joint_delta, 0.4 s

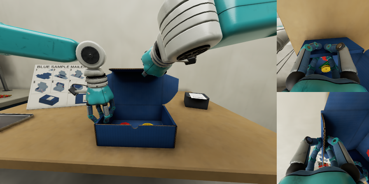R joints 91 37 -85 122 14 -93 -30, 521 -40 237, 96 12 -27, -27 70 -66, 0, tips 0 -7 121, 7 0 122, 0 7 122, -9 0 121. L joints 83 43 -79 101 81 -79 -64, 468 125 63, 11 -1 -99, 75 66 7, 11, tips 0 13 120, 13 0 123, 0 -11 122, -10 0 122. Torso joints 398. Base. Head 0 14. Camera 170 0 240, 97 0 -25, 0 -100 0

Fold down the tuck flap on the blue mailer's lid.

R467456394462311458533499t500525479i462500460m501462458r536500464 L499498493498496505498489t500477483i458498457m500539460r536497464 T505 B500500500
